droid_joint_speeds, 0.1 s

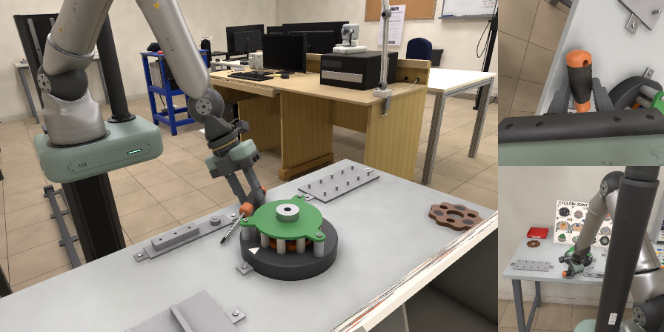R joints -27 39 1 118 -30 -1 -63, 511 251 24, 35 21 -91, 79 46 41, 32. Torso joints 571. Base. Camera 1055 -118 389, -76 51 -40, 58 81 -6

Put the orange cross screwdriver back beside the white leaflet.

[0.02, -0.03, 0.02, 0.02, -0.01, 0.02, 0.00, 0.99, 0.000, 0.000, 0.000, 0.00]
